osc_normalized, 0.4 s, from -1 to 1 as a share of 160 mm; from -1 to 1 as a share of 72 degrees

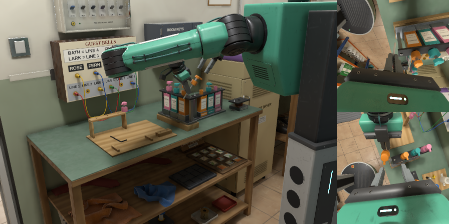R 481 143 319, 12 50 -86, 97 13 21, 49. L 466 233 219, 11 -43 -89, 99 1 12, 5. Base. Camera -809 821 594, 88 -33 -32, -36 -93 -2

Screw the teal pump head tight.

[-0.122, 0.129, -0.060, 0.028, -0.085, 0.131, 0.10, 0.000, 0.000, 0.000, 0.000, 0.000, 0.000, 1.00, 0.000, 0.000, 0.000]
